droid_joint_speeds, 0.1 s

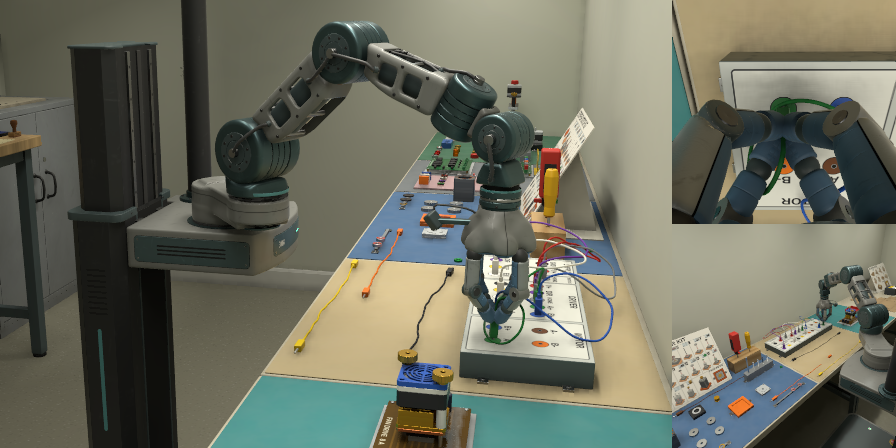R joints 51 -26 41 78 0 60 -70, 592 -322 89, 1 -1 -100, 71 71 0, 0, tips 0 -10 156, 9 0 156, 0 9 156, -11 0 157. Torso joints 556. Base. Camera 617 -1551 525, -21 95 -24, 98 22 1

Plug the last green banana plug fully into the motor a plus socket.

[0.00, 0.00, 0.04, 0.03, 0.00, -0.08, 0.00, 1.00, 0.000, 0.000, 0.000, -0.011, 0.000, -0.001, 0.000, -0.011, -0.002, 0.011, 0.000, -0.001, -0.001, 0.000, 0.000, 0.00]
